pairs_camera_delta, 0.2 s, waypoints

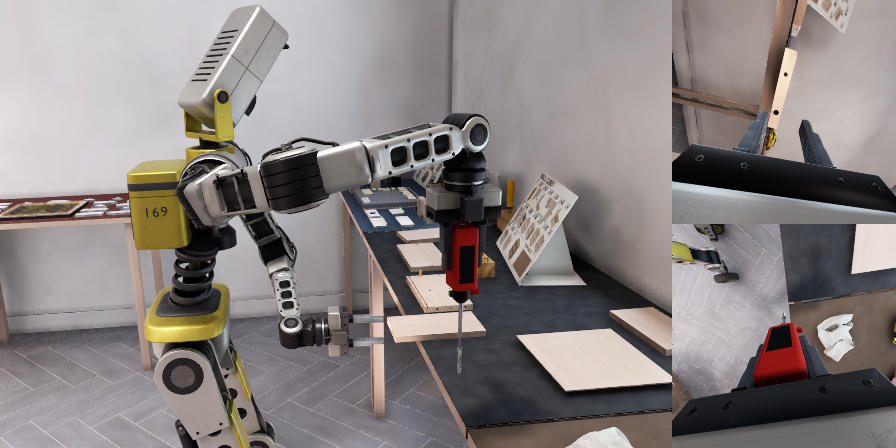R 207 60 982, 3 97 24, 98 -7 18, 42. L 102 254 1430, 100 -2 3, -2 -97 -23, 44. Base. Camera 1432, -3 -97 -25

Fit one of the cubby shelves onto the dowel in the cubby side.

R: position x=+0 y=-1 z=+0 grip=-10 | L: position x=+10 y=+12 z=+0 rotation rx=+1.4 ry=-2.9 rz=-1.5 | base forward=+0 left=+0 turn_left=+0.0
